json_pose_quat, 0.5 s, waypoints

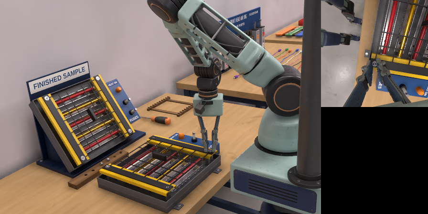R 339 -130 91, 0 1 -100, 89 45 0, 13. Base. Camera -316 909 714, 60 -72 -36, -79 -61 -8
{"arm": {"position": [0.339, -0.130, 0.091], "rotation": [0.003, -0.524, -0.852, -0.004], "gripper": 0.013}, "base": [0.000, 0.000, 0.000]}

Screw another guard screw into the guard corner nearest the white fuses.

{"arm": {"position": [0.340, -0.130, 0.092], "rotation": [0.001, -0.056, -0.998, -0.005]}}
